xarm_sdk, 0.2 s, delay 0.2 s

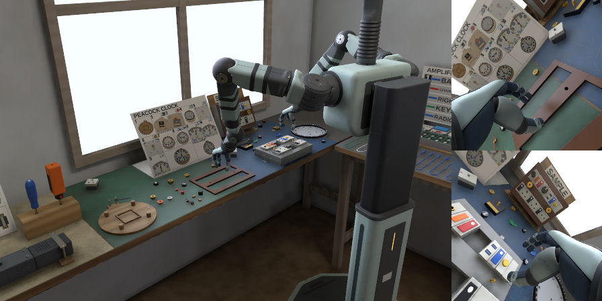R 578 -80 115, -1 1 -100, 97 23 -1, 53, tips 13 7 104, 20 72 105, 5 72 105, -8 34 55. L 444 361 59, -1 0 -100, -97 -24 1, 42, tips 13 -12 104, 20 -67 105, 5 -67 105, -8 -34 56. Base. Camera -911 1069 800, 81 -43 -40, -48 -88 -2
right.set_servo_cartesian([577.6, -80.3, 115.4, -179.4, -0.8, 103.2])
right.set_gripper_position(555)
right.move_thumb(12.9, 6.6, 104.4)
right.move_index(19.9, 71.6, 105.2)
right.move_middle(5.1, 72.1, 104.8)
right.move_ring(-8.2, 34.0, 55.0)
left.set_servo_cartesian([443.7, 361.1, 58.6, 179.7, 0.0, -76.1])
left.set_gripper_position(448)
left.move_thumb(12.7, -11.9, 104.3)
left.move_index(19.9, -66.6, 105.3)
left.move_middle(4.9, -67.3, 105.1)
left.move_ring(-8.3, -33.9, 55.8)
base.move(0.0, 0.0, 0.0)

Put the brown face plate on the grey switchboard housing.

right.set_servo_cartesian([577.7, -80.2, 115.4, -179.5, -0.8, 103.2])
right.set_gripper_position(554)
right.move_thumb(12.7, 6.7, 104.3)
right.move_index(19.9, 71.8, 105.2)
right.move_middle(5.1, 71.9, 104.8)
right.move_ring(-8.2, 34.3, 54.7)
left.set_servo_cartesian([443.5, 362.3, 53.2, 179.6, 0.0, -75.9])
left.move_thumb(13.1, -12.1, 104.3)
left.move_index(19.7, -67.1, 105.2)
left.move_middle(4.9, -68.0, 105.1)
left.move_ring(-8.3, -33.9, 55.9)
